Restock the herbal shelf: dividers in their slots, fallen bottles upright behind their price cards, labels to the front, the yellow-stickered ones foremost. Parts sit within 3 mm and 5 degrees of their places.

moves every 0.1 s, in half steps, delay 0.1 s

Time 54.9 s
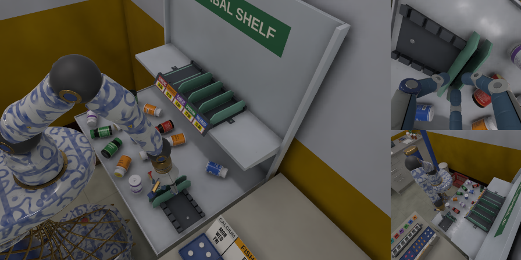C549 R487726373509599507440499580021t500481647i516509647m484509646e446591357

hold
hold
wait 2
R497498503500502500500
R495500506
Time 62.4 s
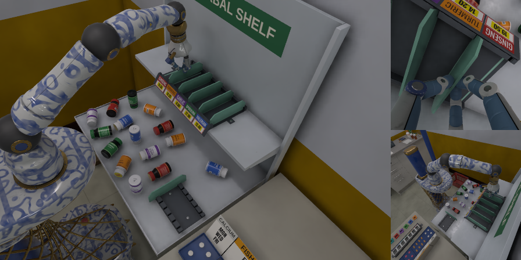C549 R497676483512599509441500581000t500489646i505503646m495503646e444602409

R503508500497500503500
R502506501
hold
hold
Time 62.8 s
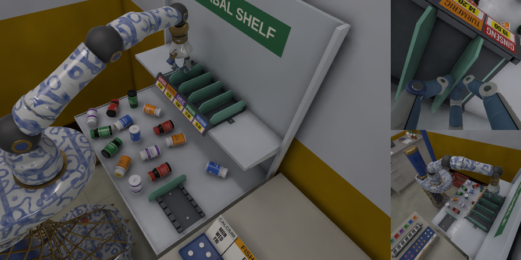C549 R497678483510599508441499581000t500489646i505503646m495503646e445605411

R501502498499500502500t500512494i485491490m514492490
Rt500504498i495497497m505497497
R500502500t500499500i501500500m499500500
Rt500499500i501500500m499500500
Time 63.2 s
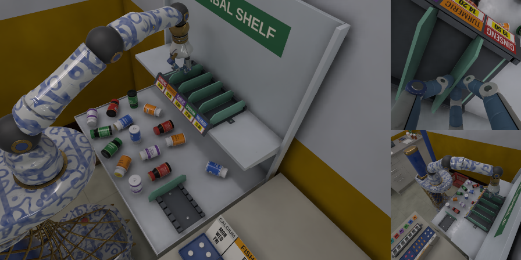C549 R497678483510599508441499581002t500488646i506504646m494504646e446606411

Rt500499500i501501500m499501500
Rt500498500i502501500m498501500
Rt500494500i506503500m494503500
Rt500493500i508504500m493504500
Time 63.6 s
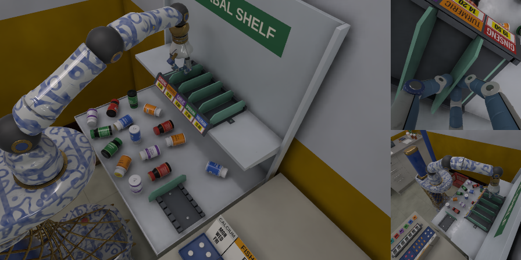C549 R497678483510599508441499581007t500485646i508505646m492505646e446606411

Rt500496500m494504500
Rt500501500m496502500
Rt500502500
Ri501501500
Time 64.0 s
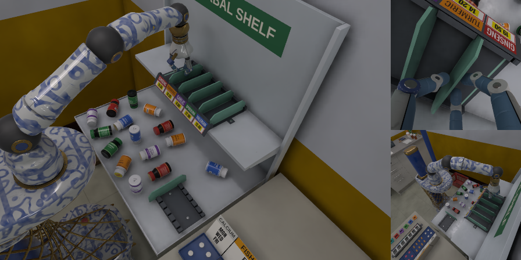C549 R497678483510599508441499581020t500481646i515509646m485509646e446606411

hold
hold
hold
R500486500
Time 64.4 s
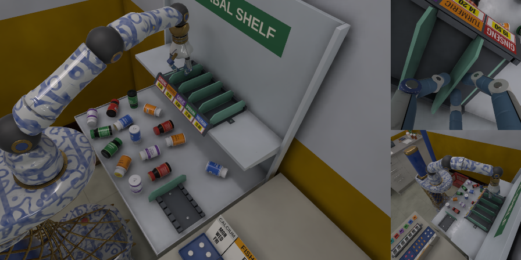C549 R497678483510599508441499581020t500482646i516509646m485509646e446606411

R497474497
R489466486
R478464467
R464474437500500497500
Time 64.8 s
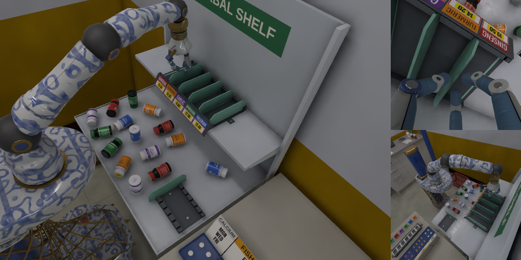C549 R496673481510599508441499581020t500482646i516509646m485509646e444603410

R453488412
R452508394
R462526386
R473540385
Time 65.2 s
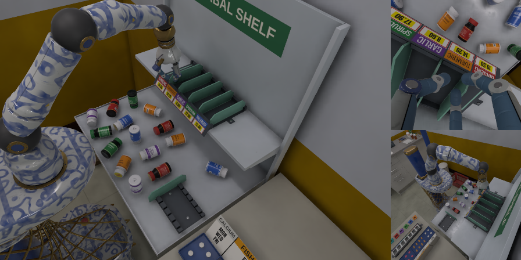C549 R486672461512599508441500581020t500482646i516509646m484509646e436586394

R483550385
R493560388
R499564393
R502568393497500500500
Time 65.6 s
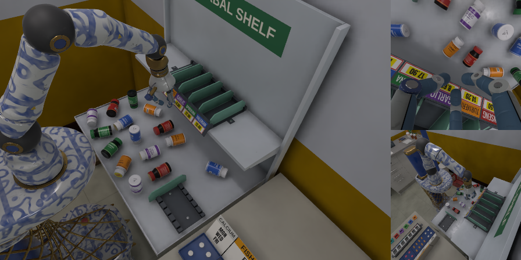C549 R482684435511599508441500581020t500482646i516509646m484509646e429578381

R502568396
R502568396
R502570396499498502500
R504570397
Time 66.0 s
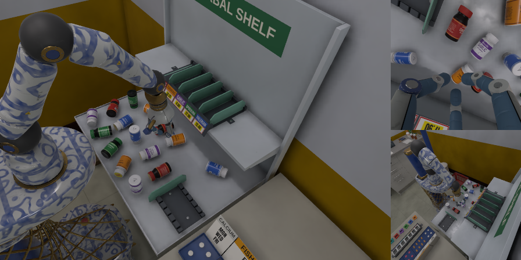C549 R482699412511599508441500580021t500482646i516509646m484509646e431578372

R506570399
R504572400
R503572404
R504564423
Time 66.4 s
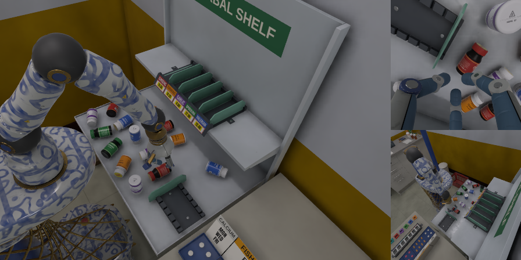C549 R483716390510599508440499580021t500482646i516509646m484509646e438583363

R503552443497500500500
R501540467
R500528487
R500514497
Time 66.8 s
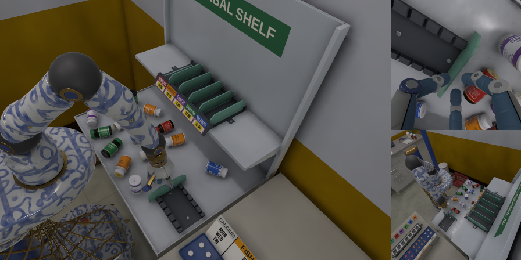C549 R483727379509599508440500580021t500482646i516509646m484509646e445590358

hold
hold
hold
hold
R497496503
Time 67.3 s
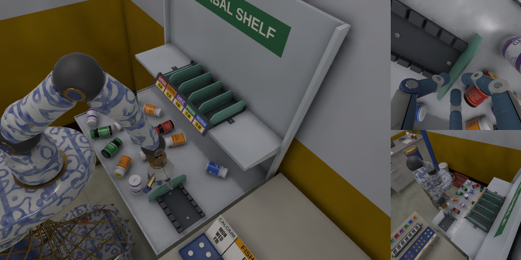C549 R483728379510599507440500580021t500482646i516509646m484509646e447591359

R496494505500502500500
R495502506
R496514505
R499526502
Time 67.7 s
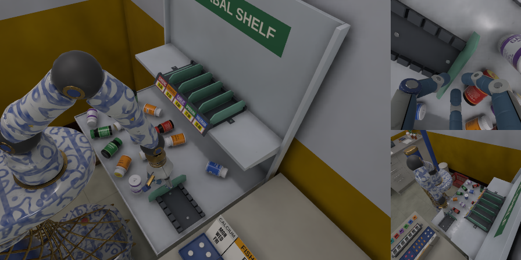C549 R482727380510599507441500580021t500482646i516509646m484509646e446591360

R499532502
R498526499
R500516500
R500508500
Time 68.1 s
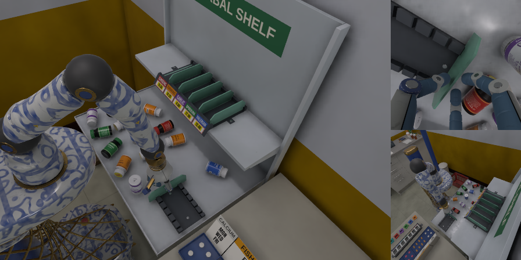C549 R482733380509599507441500580021t500482646i516509646m484509646e450595363

hold
hold
Rt500503500i498499500m501499500
Rt500505500i496498500m503498500
